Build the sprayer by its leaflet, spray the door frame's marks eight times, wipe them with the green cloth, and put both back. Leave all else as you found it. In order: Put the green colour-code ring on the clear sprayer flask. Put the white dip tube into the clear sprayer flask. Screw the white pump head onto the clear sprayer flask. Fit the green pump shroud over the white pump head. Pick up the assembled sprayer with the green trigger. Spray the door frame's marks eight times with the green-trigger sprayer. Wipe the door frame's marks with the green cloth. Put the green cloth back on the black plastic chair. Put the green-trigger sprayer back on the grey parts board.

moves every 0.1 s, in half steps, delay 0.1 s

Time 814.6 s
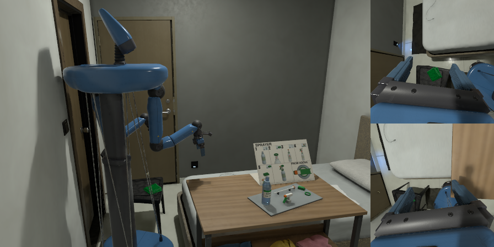C516 R526690720513597522526518405094e448658677 L446678783549580536497542409094e358657715

hold
B499499500
B495498499
B490496499
B485494499
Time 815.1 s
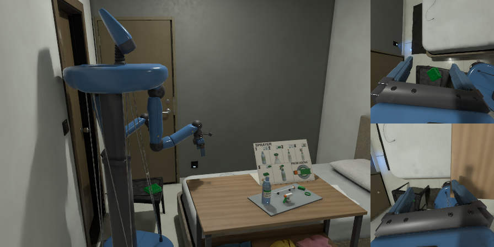C516 R526690719513597522526518405094e448658676 L446678782549580535497542409094e358657714

B480492498
B476490497
B471488497
B467487496
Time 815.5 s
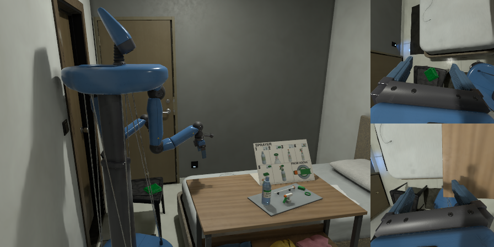C516 R528690707513597522526518405094e449658667 L448678771549580535496542409094e359657705

B463485496
B460484496
B457482495
B453481494
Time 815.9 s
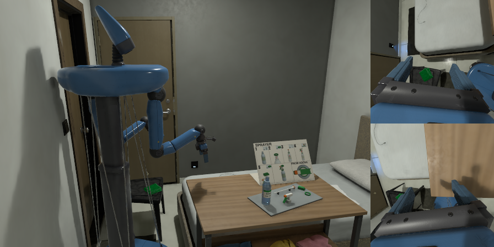C516 R530690688514597521524518405094e451658649 L451678753549580534495542409094e362657689

B450480495
B448479495
B446478494
B445478494
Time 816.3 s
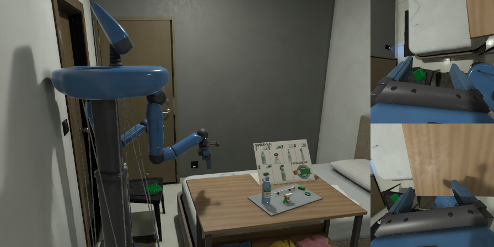C516 R533690661514597521523518404094e453658625 L455678728550580534494542409094e365657666

B444477494
B442476494
B442477493
B443477493
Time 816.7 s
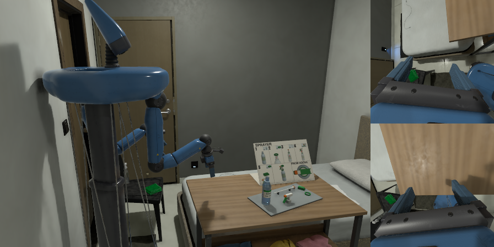C516 R536690632514597521521518404094e456658597 L459678700550580533492542410094e368657640

B443477494
B444477494
B446478494
B448479494
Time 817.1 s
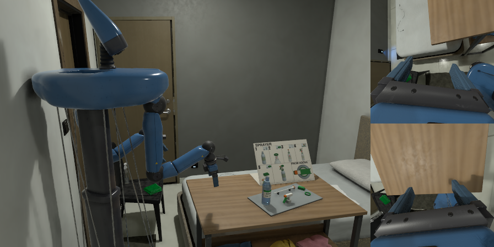C516 R538690602515597521519518403094e457658569 L463678671551580532490542410094e370657613

B449480495
B452480495
B455482495
B459483495
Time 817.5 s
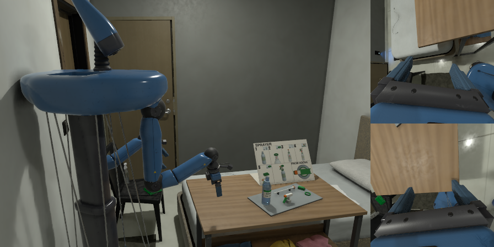C516 R539690579515597521518518403094e458658544 L465678650552580531489542410094e372657590

B462485496
B466486497
B470488497
B475489497
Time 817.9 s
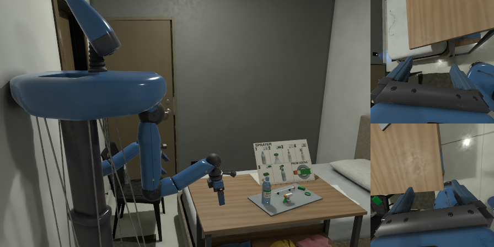C516 R540690559515597521517518403094e458658525 L467678630552580531488542410094e372657572

B479492497
B484494498
R500500503 B489495499
B494497499
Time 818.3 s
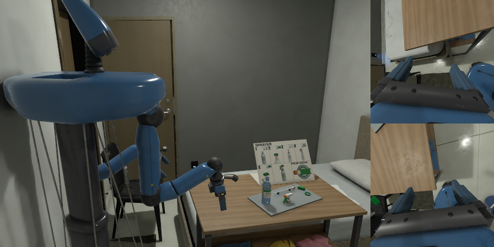C516 R540690547515597521516518403094e458658514 L468678619552580530487542410094e373657562

hold
B500497501
B499492502
B498488502
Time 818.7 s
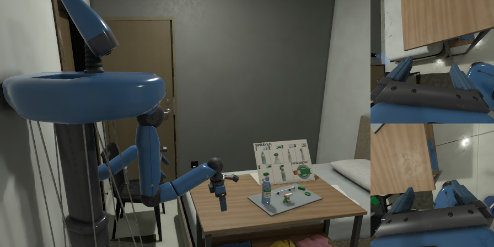C516 R541690546516597520516518403094e459658512 L468678618552580530487542410094e373657560

B497484502
B496479503
B496475504
B496472505
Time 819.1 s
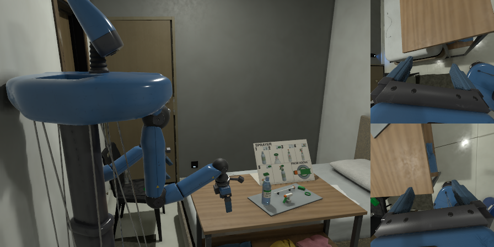C516 R546690543515597520516518403094e465658509 L473678615552580530488542410094e379657556

B495469506
B494465506
B494462506
B493459507
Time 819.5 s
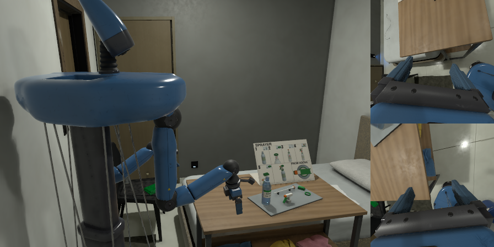C516 R560690538515597520518518403094e477658503 L485678608552580531489542410094e390657549

B493456507
B493454507
B493453508
B492451508
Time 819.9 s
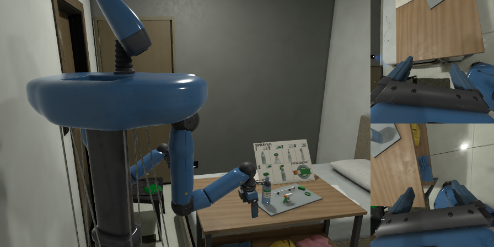C516 R574690532515597521520518404094e494658495 L498678600551580532491542410094e406657539

B492450508
B492449509
B492448509
B491448509
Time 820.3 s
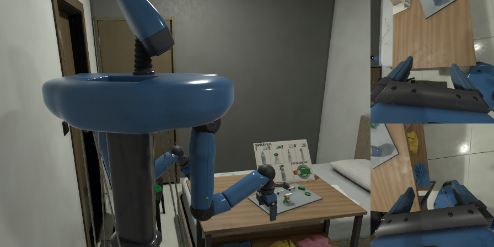C516 R595690524514597521523518404094e513658486 L517678591550580534494542409094e425657527

B491449508
B492450508
B493451508
B493452508
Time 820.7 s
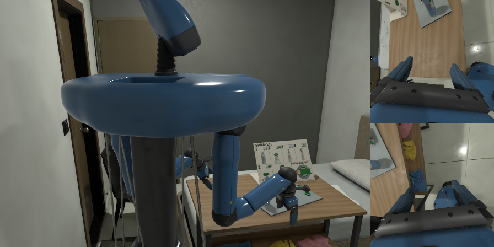C516 R612690518513597522525518405094e534658477 L533678583549580535496542409094e444657516

B492453508
B493455508
B493458507
B494461506
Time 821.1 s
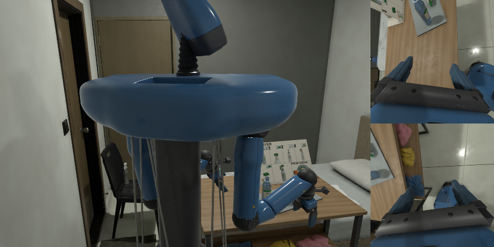C516 R632690512513597522528518406094e553658469 L551678574548580536498542409094e462657506

B494464506
B495468505
B495471505
B496475504
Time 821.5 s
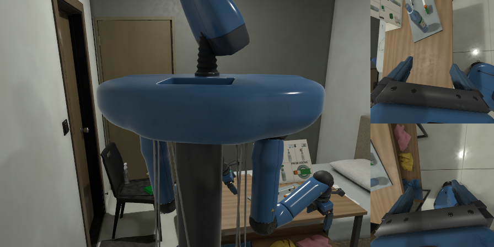C516 R644690508512597522529518406094e568658463 L562678569547580537500542409094e476657499

B496479504
B497483503
B498486502
B499491501
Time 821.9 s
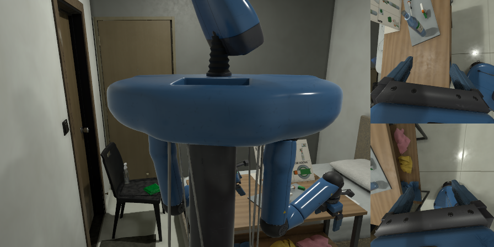C516 R654690506512597522530518406094e577658460 L571678566547580538501542409094e485657495

hold
B501496502
B505488506
B510477513
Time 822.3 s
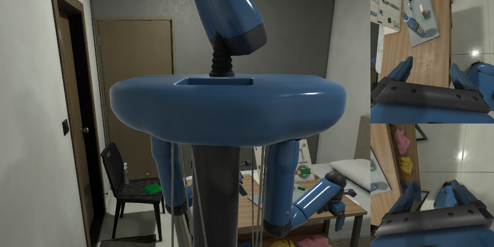C516 R655690506512597522531518407094e579658460 L572678566547580538501542409094e487657494

B515467518
B519458523
B522450527
B525445530
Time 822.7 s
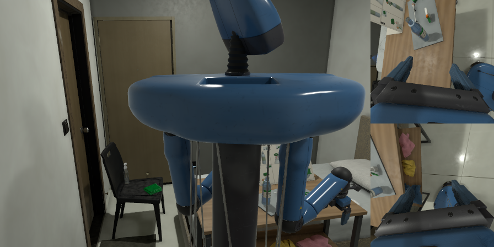C516 R669690517511597523536518409094e593658465 L582678572545580541507542410094e500657495

B526443531
B527443532
B526444532
B524448530
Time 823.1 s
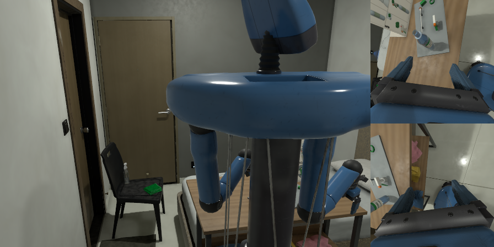C516 R687690534509597524544518412094e619658478 L596678581541580544514542410094e523657498

B520454526
B517462521
B513471516
B508481510
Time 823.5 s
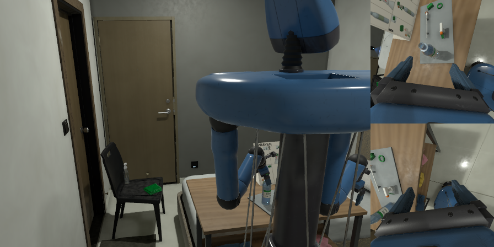C516 R704691554506597524551518416094e639658490 L610678593537580547522542412094e541657502

B503492504
B501494503
B502487507
B504476512
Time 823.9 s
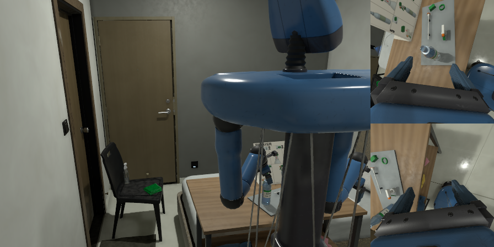C516 R706690557506597525553518417094e644658493 L611678594536580548524542412094e546657504

B506466517
B508458521
B510452524
B510448526
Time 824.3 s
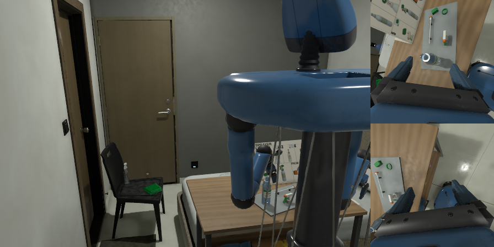C516 R717690566505597525557518420094e656658498 L620678598533580550528542414094e559657504

B511445528
B511444528
B511445528
B510448527
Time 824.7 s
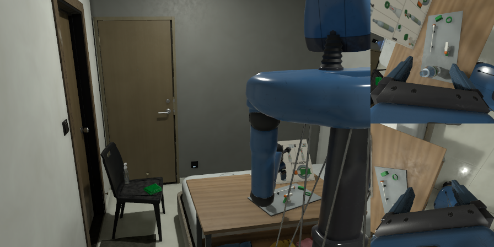C516 R731690580503597525563518425094e678658509 L632678605530580552535542416094e580657507

B509452525
B508458521
B506466517
B505476513
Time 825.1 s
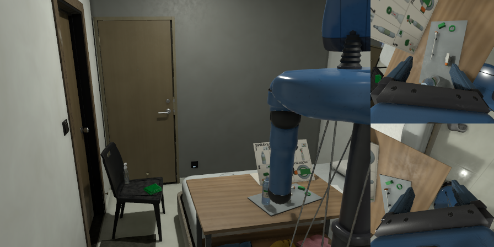C516 R745690596501597525569518430094e696658521 L644678613525580554541542419094e599657511

B503485508
hold
hold
hold
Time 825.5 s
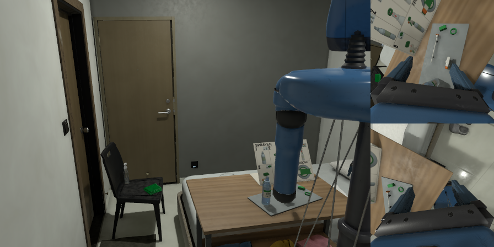C516 R748690601500597525570518431094e702658525 L647678616524580555543542420094e605657512

hold
hold
hold
hold
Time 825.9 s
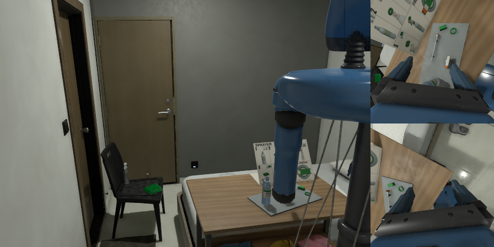C516 R748690601500597526571518431094e702658525 L646678615524580555543542420094e605657512

hold
hold
hold
R500504500 L500504500
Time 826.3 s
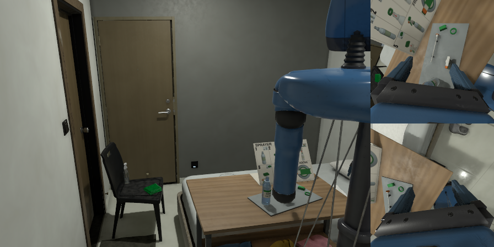C516 R748690601500597525570518431094e702658525 L647678615524580555543542420094e605657512

R500520500e500518500 L500520500e500518500
R500534500e500536500 L500534500e500536500
R500538500e501544502 L500538500e501544502
R500528500e501534502 L501528502e501534502
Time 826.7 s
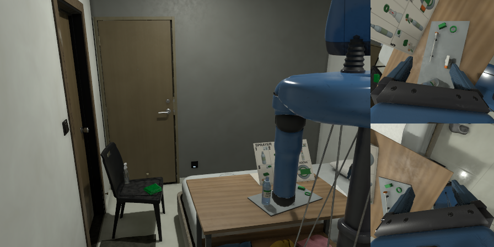C516 R748695601500597525570518431094e702661525 L647684615524580555543542420094e605661512

R500514500e500518500 L500516500e500518500
hold
hold
hold
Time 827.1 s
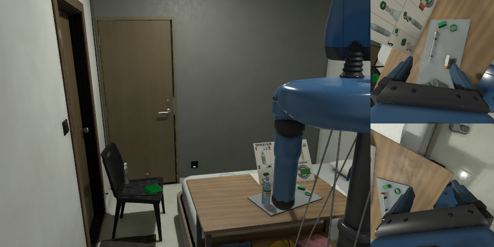C516 R748698601500597526570518431094e702666525 L647686615524580555543542420094e605665512

hold
R470512517502490496462 L468494491505500484491
R437524536504480492500 L434490484511500467500
R414532546504474489500 L408486476514500455500
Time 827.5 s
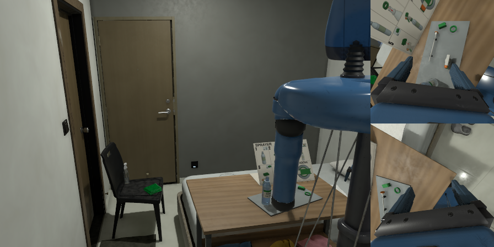C516 R744700604501596526574517435094e702666524 L642686614530576557546540421094e603666510

R404534551506472488500 L395484473515502447500
R402536555506470488500 L393482472515504447500
R403538557506470488500 L397482474514504448500
R404538558506470488500 L403488477511506447500
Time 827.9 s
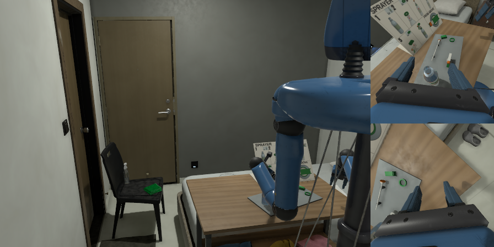C516 R723708615504595530588511453056e703666521 L619682608557553563558528423085e601666495

R402538560506470488500 L410498479510508446500
R404538558506470488500 L438528484508510447500
R408534553506472488500 L470560490506512451500
R428524541504478492500 L489562496504510462500
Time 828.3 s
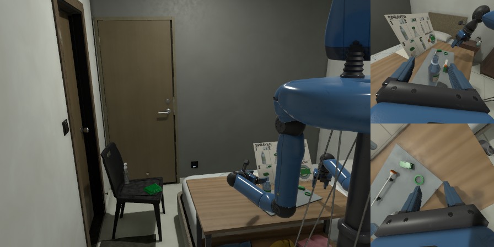C516 R703716628506594535597503474056e705666526 L604686604577521561561508421085e601666500

R455514526504486495500 L498542497502506476500
R480508513503492498500 L503522498502504489500
R492504503 L504508499500502497500
hold
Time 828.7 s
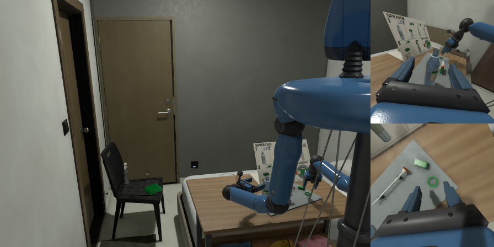C516 R694720633507593537599500483056e704666532 L603694604581507558558500418085e597666506

R500498500
hold
hold
R502512506
